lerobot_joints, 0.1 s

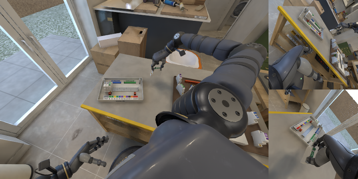R joints 102 96 -114 84 127 -67 -79, 398 -543 163, 0 -1 -100, 56 83 0, 26, tips 15 18 124, 16 73 125, 6 45 62, -10 42 56, -22 42 51. L joints -20 19 -13 127 75 -76 35, 236 8 116, -60 -78 -18, -77 49 42, 96, tips 15 12 123, 21 -106 124, 4 -106 125, -13 -107 122, -28 -104 102. Torso joints 673. Base. Head -43 53. Camera 104 -51 636, 44 -41 -80, -68 -73 0
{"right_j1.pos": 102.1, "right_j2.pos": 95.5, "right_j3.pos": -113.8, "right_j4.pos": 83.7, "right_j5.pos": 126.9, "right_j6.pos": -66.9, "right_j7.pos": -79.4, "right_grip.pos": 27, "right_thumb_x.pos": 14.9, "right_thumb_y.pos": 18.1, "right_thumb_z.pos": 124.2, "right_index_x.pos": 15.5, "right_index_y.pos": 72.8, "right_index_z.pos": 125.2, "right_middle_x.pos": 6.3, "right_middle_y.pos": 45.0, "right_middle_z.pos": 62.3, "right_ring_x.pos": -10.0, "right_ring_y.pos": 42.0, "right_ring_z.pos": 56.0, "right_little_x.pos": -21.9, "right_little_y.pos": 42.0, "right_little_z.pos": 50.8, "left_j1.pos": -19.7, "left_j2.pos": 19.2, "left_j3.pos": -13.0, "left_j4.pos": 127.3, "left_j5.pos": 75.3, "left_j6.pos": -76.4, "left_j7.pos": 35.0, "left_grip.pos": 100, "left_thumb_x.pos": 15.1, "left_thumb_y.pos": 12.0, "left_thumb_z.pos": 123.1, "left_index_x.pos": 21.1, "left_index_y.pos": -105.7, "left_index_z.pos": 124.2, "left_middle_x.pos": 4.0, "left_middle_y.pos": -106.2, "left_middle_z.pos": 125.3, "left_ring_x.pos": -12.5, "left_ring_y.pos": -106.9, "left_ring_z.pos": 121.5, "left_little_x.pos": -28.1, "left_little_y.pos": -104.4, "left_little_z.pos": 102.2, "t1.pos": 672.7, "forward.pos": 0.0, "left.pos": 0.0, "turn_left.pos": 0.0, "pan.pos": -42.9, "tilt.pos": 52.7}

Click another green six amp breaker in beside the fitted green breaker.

{"right_j1.pos": 99.7, "right_j2.pos": 84.4, "right_j3.pos": -114.5, "right_j4.pos": 80.9, "right_j5.pos": 131.5, "right_j6.pos": -70.7, "right_j7.pos": -89.5, "right_grip.pos": 11, "right_thumb_x.pos": 16.0, "right_thumb_y.pos": 34.0, "right_thumb_z.pos": 121.4, "right_index_x.pos": 17.0, "right_index_y.pos": 58.3, "right_index_z.pos": 122.2, "right_middle_x.pos": 6.4, "right_middle_y.pos": 44.2, "right_middle_z.pos": 62.9, "right_ring_x.pos": -10.5, "right_ring_y.pos": 41.5, "right_ring_z.pos": 56.6, "right_little_x.pos": -21.6, "right_little_y.pos": 42.0, "right_little_z.pos": 50.7, "left_j1.pos": -19.7, "left_j2.pos": 19.2, "left_j3.pos": -12.9, "left_j4.pos": 127.3, "left_j5.pos": 75.3, "left_j6.pos": -76.4, "left_j7.pos": 34.9, "left_grip.pos": 100, "left_thumb_x.pos": 15.1, "left_thumb_y.pos": 12.0, "left_thumb_z.pos": 123.1, "left_index_x.pos": 21.1, "left_index_y.pos": -105.7, "left_index_z.pos": 124.2, "left_middle_x.pos": 4.0, "left_middle_y.pos": -106.2, "left_middle_z.pos": 125.3, "left_ring_x.pos": -12.5, "left_ring_y.pos": -106.9, "left_ring_z.pos": 121.5, "left_little_x.pos": -28.1, "left_little_y.pos": -104.4, "left_little_z.pos": 102.2, "t1.pos": 672.8, "forward.pos": 0.0, "left.pos": 0.0, "turn_left.pos": 0.0, "pan.pos": -42.8, "tilt.pos": 52.7}
